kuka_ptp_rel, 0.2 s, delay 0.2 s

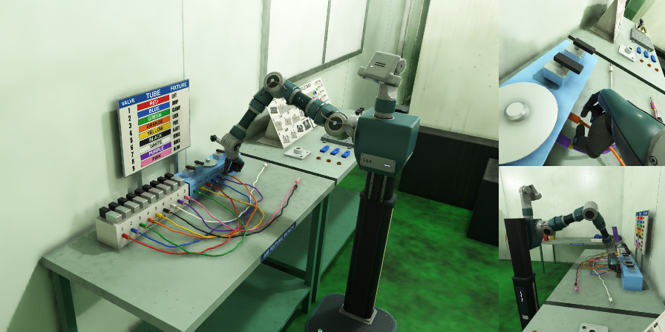R joints 28 114 -85 94 -90 59 -10, 96 -676 53, 16 -21 -96, -99 -4 -15, 7, tips 17 30 107, 18 60 108, 7 45 63, -10 43 56, -22 42 51. Torso joints 747. Base. Camera 1697 375 979, -79 -46 -42, -52 85 4

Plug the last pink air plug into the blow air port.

PTP_REL {A1 0.45, A2 3.11, A3 -1.08, A4 4.33, A5 6.04, A6 1.47, A7 6.63}
GRIP(13.0)
SET_middle({middle_x -1.0, middle_y 0.7, middle_z 2.8})
SET_ring({ring_x 0.1, ring_y -1.4, ring_z 3.5})
SET_little({little_x 0.9, little_y -1.3, little_z 3.6})
